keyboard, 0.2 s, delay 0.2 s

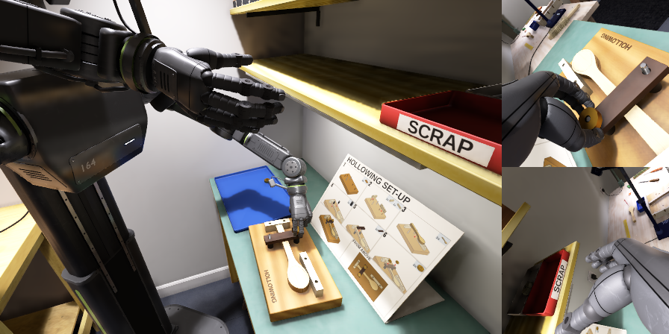R 4 58 309, 92 16 35, 29 30 -91, 81, tips 13 -10 103, 18 89 104, 3 90 105, -11 90 102, -24 88 86. L 99 604 630, 0 100 2, -6 -2 100, 25, tips 14 -21 104, 21 -58 105, 5 -59 106, -8 -34 48, -18 -34 44. Base. Camera 703, -4 49 87, 100 8 0

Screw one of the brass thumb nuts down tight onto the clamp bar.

R> w1 L> d1 r1 q24 z7 index 0 -1 0 middle 0 -1 0
